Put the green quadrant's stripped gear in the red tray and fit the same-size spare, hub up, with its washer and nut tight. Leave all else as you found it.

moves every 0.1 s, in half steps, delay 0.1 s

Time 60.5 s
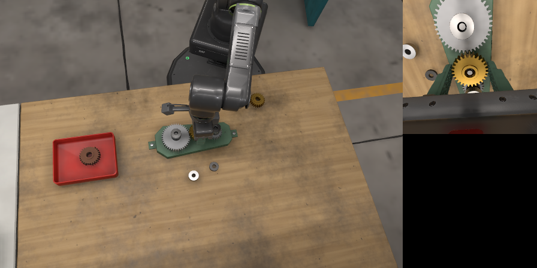C568 R515720339500600500489499599058e542619417

R500510502
R500510502
R500508502
R500508502
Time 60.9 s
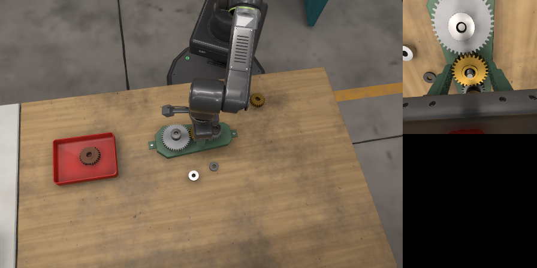C568 R515723339500600501489499599058e542620416

R500508502
R500506502
hold
hold
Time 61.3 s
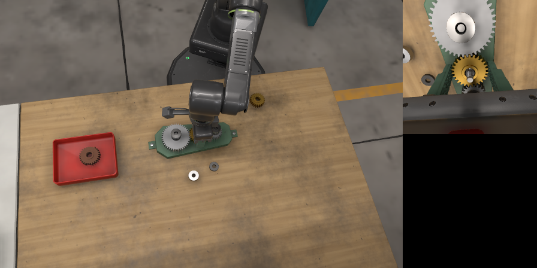C568 R515725339500600501489499599058e542620415

R500500502498500500512
hold
hold
hold
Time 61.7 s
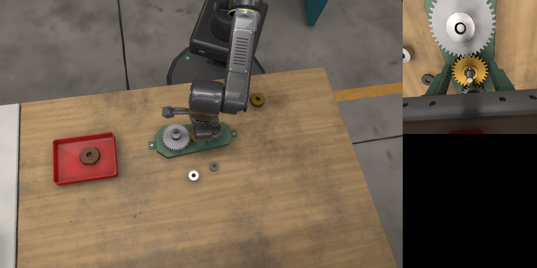C568 R515725339500600500489500599069e542620415

hold
hold
R500482502
R500464502
R500448502
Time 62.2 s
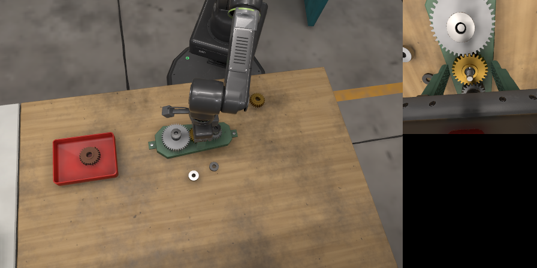C568 R515723339500600500489500599070e542620416

R502444498502500500491
R515450473502498500500
R532464445500496500478
R543482422500494500500
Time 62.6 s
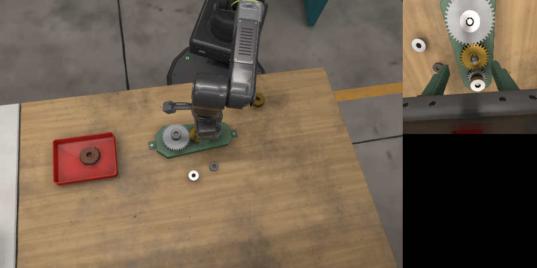C568 R518712335500600500488500599059e543618418

R544500416500494500494
R537534430
R526560455498498498500
R513562479498498498500
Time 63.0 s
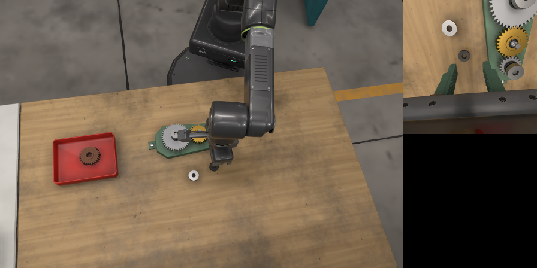C568 R526716319499600501485499599043e546626405

R504548496
R500528502
hold
hold
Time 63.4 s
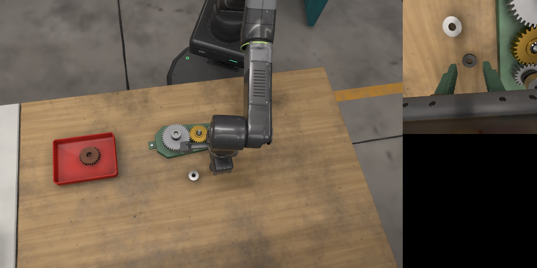C568 R527725317500600500484500599043e546630400

hold
R500514502
R500530502
R500536500
R500530500
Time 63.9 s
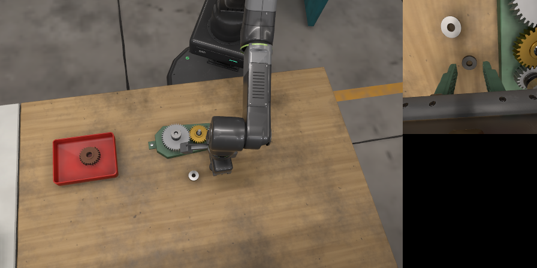C568 R527728317500600500484500599043e546631399

R500518502
hold
hold
R500498502500500500478
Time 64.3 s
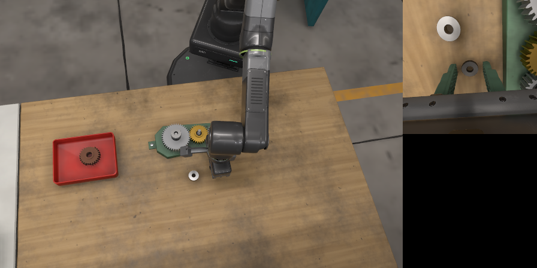C568 R527733317500600500484500599043e546632398

hold
hold
hold
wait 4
R500486502500500500490
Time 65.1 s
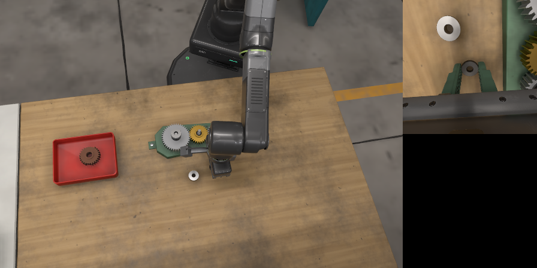C568 R527733317500600500484500599027e546632398

R500472502
R500448502
R498428506
R493418516
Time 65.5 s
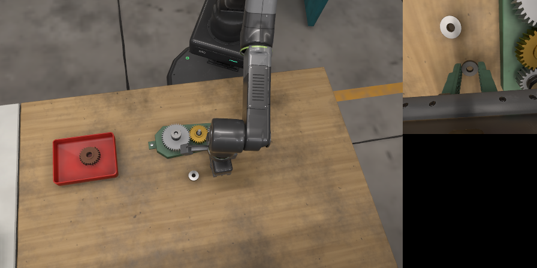C568 R527727317500600500484500599027e546630400

R483422531
R472446553
R461474572
R458492580
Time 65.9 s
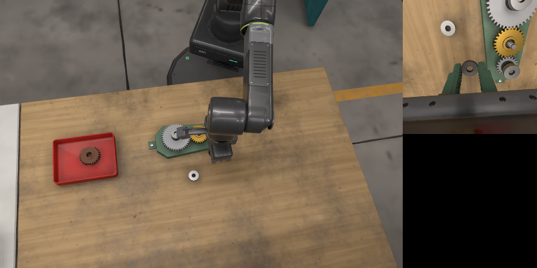C568 R524712323500600500484500599027e545624409

R461498576
R474510553
R487518529
R496516510
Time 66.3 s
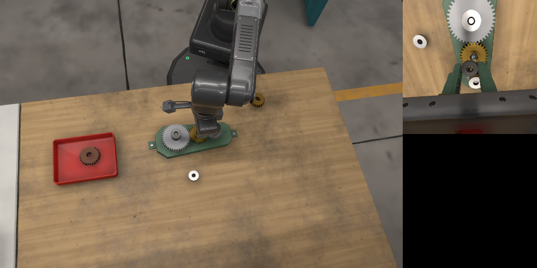C568 R516712338500600500484500599027e542618419

R498504504
hold
hold
hold
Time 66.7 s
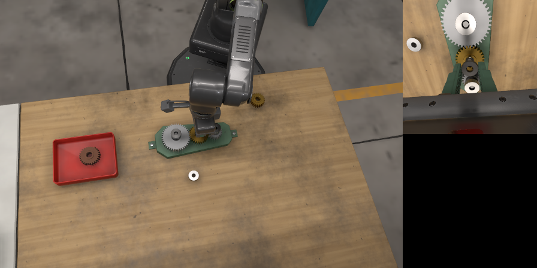C568 R516714339500600500484500599027e542618419

R500504502
R500508502
R500510502
R500508502
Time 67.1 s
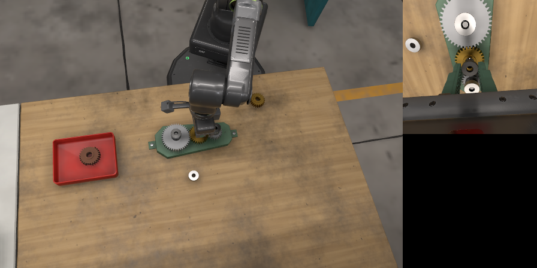C568 R516715339500600500484500599027e542618419

R500508500
R500508500
R500508502
R500508502
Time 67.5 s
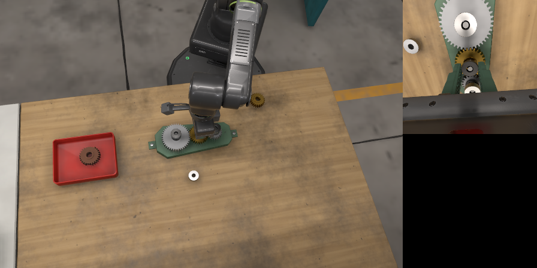C568 R516717339500600500484500599027e542618418

R500508502
R500510502
R500510502
R500508502
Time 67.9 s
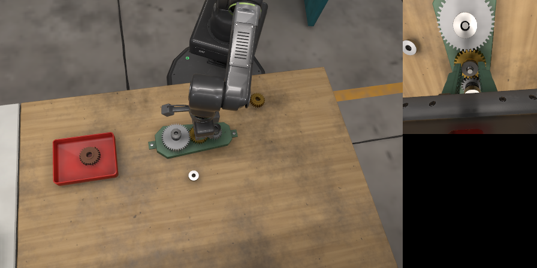C568 R516720339500600500484500599027e542619417

hold
R500500502
hold
hold
R500498502500500500510
R500498502500500500509
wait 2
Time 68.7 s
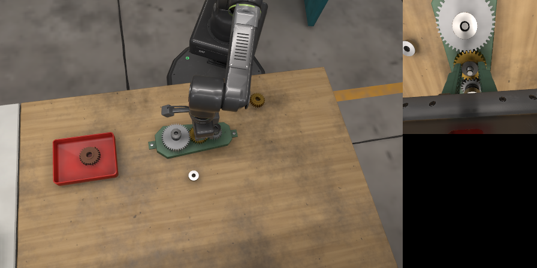C568 R516721339500600500484500599027e542619417

hold
hold
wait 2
R500474502
R500452498498498500503
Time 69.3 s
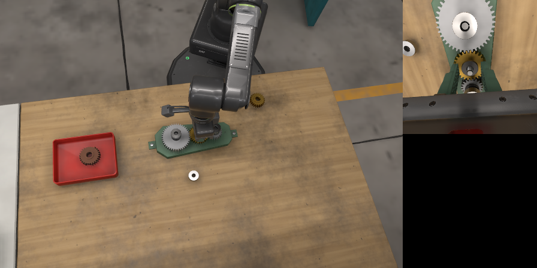C568 R516720339500600501484499599036e542619417

R499450478498486500500
R496464454500476500504
R493484430502472500500
R490496416500470500503
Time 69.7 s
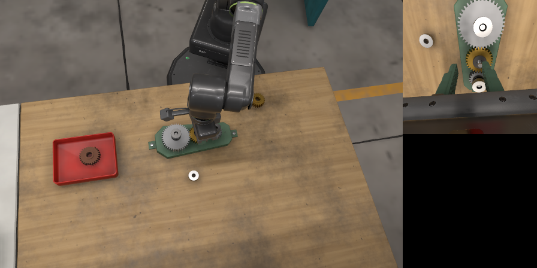C568 R515711332500600500472500596040e542619416

R490502410500470500500
R490506414498470500500
R493530436498474500500
R494552462498480500500
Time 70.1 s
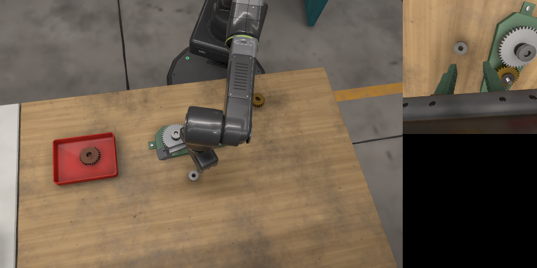C568 R513712313500600500452500588043e540630401

R497554484498486500500
R500542496500492500500
R500522502500496500500
hold
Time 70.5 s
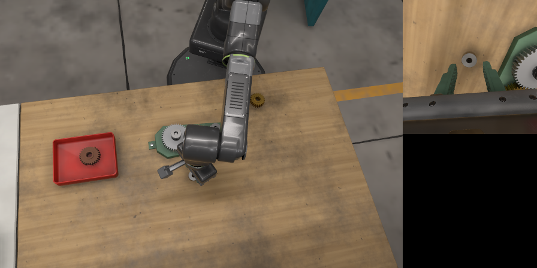C568 R512723310500600501444499583043e539636394

hold
R500498502
R500502502
R500516500
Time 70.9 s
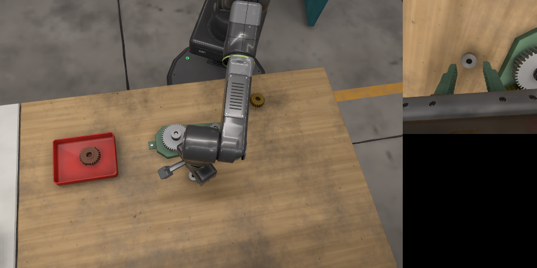C568 R512723310500600500444500583043e539636394

R500532500
R500538500
R500534502
R500520502
